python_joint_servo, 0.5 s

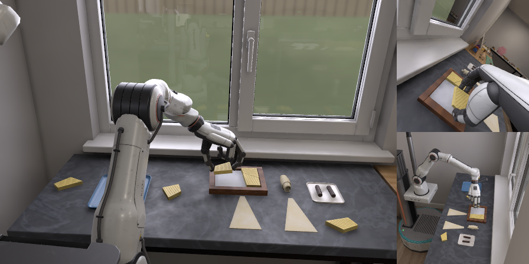R joints 2 29 85 -70 75 77, 708 -183 83, 3 -12 -99, 19 -97 12, 59, tips 21 26 176, 34 106 178, 9 106 178, -14 60 82, -31 58 74. Torso joints 394. Base. Camera -429 -220 696, 91 10 -39, 12 -99 1
arm.servo_j([0.043, 0.498, 1.490, -1.222, 1.314, 1.352])
arm.gripper.move(0.059)
arm.move_thumb(0.021, 0.026, 0.176)
arm.move_index(0.034, 0.106, 0.178)
arm.move_middle(0.009, 0.106, 0.178)
arm.move_ring(-0.014, 0.060, 0.082)
arm.move_little(-0.031, 0.058, 0.074)
torso.move(0.394)
base.move(0.000, 0.000, 0.000)

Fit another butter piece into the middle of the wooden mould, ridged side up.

arm.servo_j([0.109, 0.498, 1.560, -1.292, 1.237, 1.439])
arm.gripper.move(0.044)
arm.move_thumb(0.022, 0.031, 0.176)
arm.move_index(0.033, 0.103, 0.177)
arm.move_middle(0.009, 0.103, 0.177)
arm.move_ring(-0.014, 0.059, 0.082)
arm.move_little(-0.030, 0.058, 0.075)
